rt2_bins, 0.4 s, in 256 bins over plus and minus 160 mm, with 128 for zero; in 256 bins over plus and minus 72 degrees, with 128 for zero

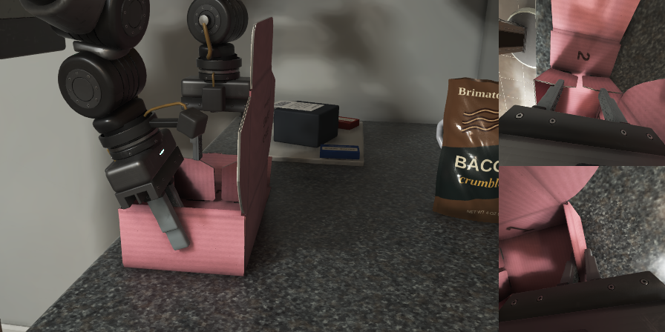R 505 -116 50, 34 16 -93, 21 -97 -9, 13. L 465 105 88, 0 0 -100, 99 15 0, 65. Base. Camera 787 -646 333, -32 89 -31, 94 34 0

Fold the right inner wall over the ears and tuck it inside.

0 131 124 120 121 124 125 236 128 129 128 127 128 128 105 128 128 128
